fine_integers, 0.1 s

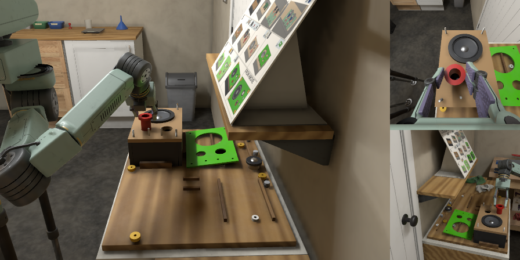R 540 62 183, -1 66 -76, 100 1 0, 47. Base. Camera 680 -913 590, 2 90 -44, 100 -2 0
53976,6223,18272,-17933,-18135,-6648,4673,0,0,0

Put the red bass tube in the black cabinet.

53976,6223,17972,-17941,-18138,-6649,3744,4,-15,-1
